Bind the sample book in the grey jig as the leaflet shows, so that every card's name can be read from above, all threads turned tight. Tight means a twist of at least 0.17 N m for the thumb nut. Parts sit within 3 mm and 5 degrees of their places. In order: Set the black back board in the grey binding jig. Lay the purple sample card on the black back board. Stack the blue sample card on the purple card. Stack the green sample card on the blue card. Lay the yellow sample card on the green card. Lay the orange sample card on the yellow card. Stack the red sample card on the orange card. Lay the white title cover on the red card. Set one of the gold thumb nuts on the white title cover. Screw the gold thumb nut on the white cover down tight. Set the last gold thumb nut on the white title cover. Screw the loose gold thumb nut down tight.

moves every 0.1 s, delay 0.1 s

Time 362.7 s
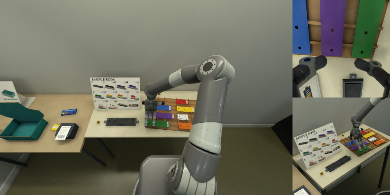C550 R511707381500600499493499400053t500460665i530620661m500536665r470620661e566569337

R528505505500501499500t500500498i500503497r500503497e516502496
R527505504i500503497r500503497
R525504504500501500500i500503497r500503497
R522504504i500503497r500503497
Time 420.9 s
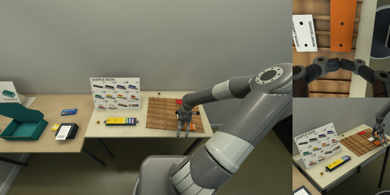C550 R566708360500600500491500400000t500487658i530612667m500507660r470611667e594558310

R446500504500498501500e472500524
R446500504i500500499e470501523
R446500504500499500500i500501499r500499500e470502522
R447499504500499500500i500499500
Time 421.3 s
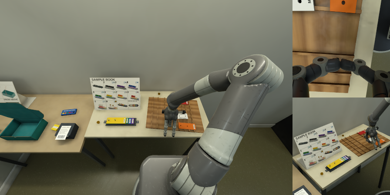C550 R542708362500600500492500400000t500487658i530611668m500507660r470611667e582558321

R447500504i500499500
R446500504500498500500m500498499
R446500504
R446500504500499501500i500501500
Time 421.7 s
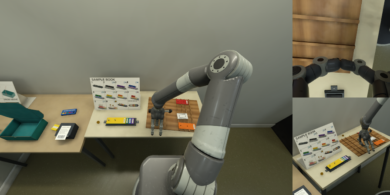C550 R518708364501600500494500400000t500487658i530610668m500507660r470610668e567560330

R446500504500499501500e471511516
R446500504500498500500
R446499504
R446499504
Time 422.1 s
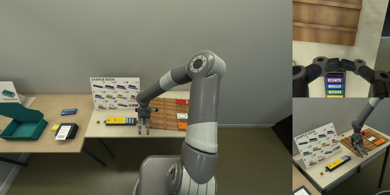C550 R494708366501600499496499400000t500487658i530611668m500507660r470610668e552564337

R447500504500499501500t500501499
R447501504500498501500
R446501505e466517509
R446501504501499500500e466519508
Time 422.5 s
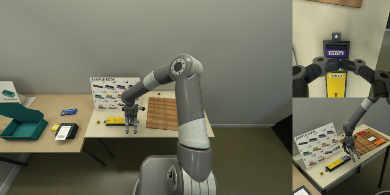C550 R471708368500600499498499400000t500487658i530611668m500507660r470610668e537570342

R446503504
R449505504501499501500
R453505503
R462503503
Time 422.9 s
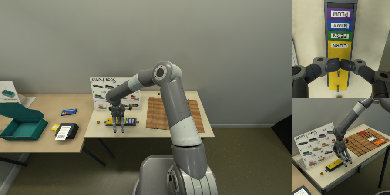C550 R447709370501600499499499400000t500487657i530611668m500507660r470610668e521579345

R472502503
R483501502
R493500500500499500500
hold
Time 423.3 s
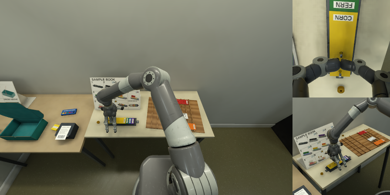C550 R434710371500600499499499400000t500487657i530611668m500507660r470610668e511585345

hold
hold
hold
R506496500t500500499m500499499r500501500
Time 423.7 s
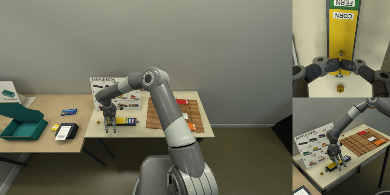C550 R434710371500600499500499400000t500487657i530611668m500507660r470610668e511585345

R514492499t500494501i500503498m500507501r500504498
R527494498t500482504i500510493m500521504r500510493
R537498497500501500500t500475505i500513490m500529505r500512491
R545500497t500478504i500510492m500524504r500510492
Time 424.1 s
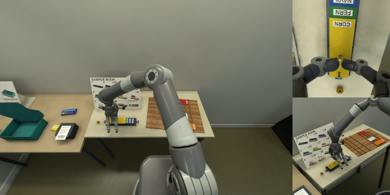C550 R440708370500600499500499400011t500481659i530615665m500515661r470615665e516581345

R550500496e537484499
R552500496500501500500t500494500m500505500
R552500496t500498500
R552500496499501500500t500501500
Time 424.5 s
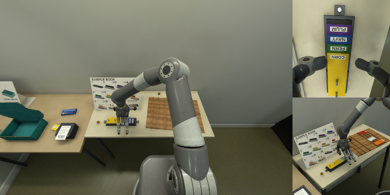C550 R461708369500600500499500400054t500461662i530624658m500538665r470624657e530573344

R552500496499501500500t500501500
R552500496
R551500496499501499500e535490491
R551500496500502499500t500499500e535491490
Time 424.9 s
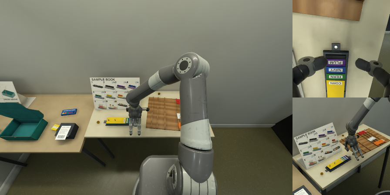C550 R484708367499600500497500400054t500461662i530624657m500538665r470624657e545566340

R552500496e534490487
R552500496499501500500e533491486
R551500496499501500500e532492485
R552500496e532493483
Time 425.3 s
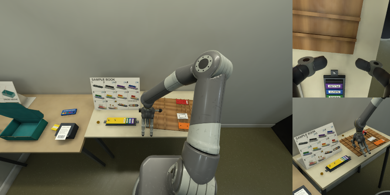C550 R507708365500600500495500400054t500461662i530624657m500538665r470624657e561562334

R552500496500501500500e532494482
R552500496500502500500e531495482
R552500496e531496481
R552500496500501499500e530498479
